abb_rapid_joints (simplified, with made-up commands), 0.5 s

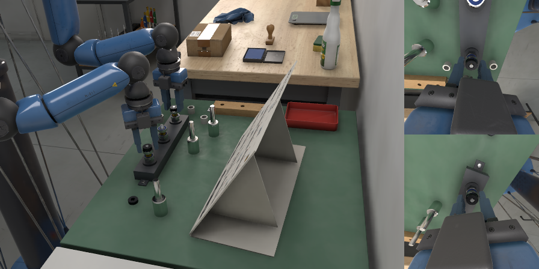R joints -37 -1 106 0 -105 99, 356 -6 87, 0 0 -100, -88 -47 0, 34. L joints 0 -11 116 0 -105 -99, 363 214 86, 0 0 -100, -99 16 0, 33. Torso joints 761. Base. Camera 743 -810 669, -23 81 -54, 97 24 -7
T_ROB_R: MoveAbsJ [-37.3,-1.0,106.4,0.0,-105.4,98.9], v10, fine, tool0;
T_ROB_R: g_MoveTo 33.7;
T_ROB_L: MoveAbsJ [-0.2,-11.2,116.5,0.1,-105.1,-99.0], v10, fine, tool0;
T_ROB_L: g_MoveTo 33.3;
Set_torso [760.9];
Set_base [0.0,0.0,0.0];

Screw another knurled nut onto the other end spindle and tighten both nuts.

T_ROB_R: MoveAbsJ [-37.3,-1.0,106.4,0.0,-105.4,36.4], v10, fine, tool0;
T_ROB_L: MoveAbsJ [-0.4,-11.2,116.5,-0.2,-105.2,-36.2], v10, fine, tool0;
Set_base [-0.1,0.0,0.0];
